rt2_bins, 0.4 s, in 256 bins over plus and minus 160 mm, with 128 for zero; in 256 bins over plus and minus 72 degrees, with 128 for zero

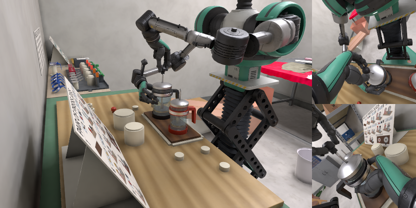R 391 -54 121, -60 73 -34, 77 64 -1, 79, tips 15 -1 125, 24 95 127, 7 90 126, -10 43 56, -22 41 51. L 383 -50 258, 0 0 -100, 82 57 0, 24, tips 15 -27 124, 24 -67 125, 6 -66 125, -10 -41 56, -22 -41 51. Base. Camera 799 831 466, -38 -85 -36, -92 40 1

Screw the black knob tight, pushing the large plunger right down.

0 128 128 128 128 128 128 87 128 128 128 128 128 128 128 128 128 128 128 128 128 128 128 128 127 128 128 128 203 169 128 129 128 128 127 128 128 126 128 129 129 134 128 129 132 128 128 128
